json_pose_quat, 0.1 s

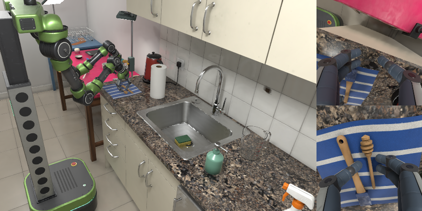R 564 -4 936, 0 -1 -100, -100 4 0, 26, tips 0 -22 145, 12 21 146, -12 20 146. L 619 230 982, 0 0 -100, 96 27 0, 32, tips 0 25 145, 12 -24 147, -12 -24 146. Base. Camera -178 -1549 1774, 49 71 -50, 84 -54 5
{"right": {"position": [0.564, -0.004, 0.936], "rotation": [0.003, 0.694, -0.720, 0.001], "gripper": 0.026, "thumb": [0.000, -0.022, 0.145], "index": [0.012, 0.021, 0.146], "middle": [-0.012, 0.020, 0.146]}, "left": {"position": [0.619, 0.230, 0.982], "rotation": [0.001, -0.606, -0.795, -0.001], "gripper": 0.032, "thumb": [0.000, 0.025, 0.145], "index": [0.012, -0.024, 0.147], "middle": [-0.012, -0.024, 0.146]}, "base": [0.000, 0.000, 0.000]}

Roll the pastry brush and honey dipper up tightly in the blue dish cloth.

{"right": {"position": [0.579, -0.009, 0.962], "rotation": [0.003, 0.697, -0.717, 0.001], "gripper": 0.032, "thumb": [0.000, -0.025, 0.145], "index": [0.012, 0.024, 0.146], "middle": [-0.012, 0.024, 0.146]}, "left": {"position": [0.632, 0.197, 0.975], "rotation": [0.001, -0.637, -0.771, 0.000], "index": [0.012, -0.023, 0.146]}}
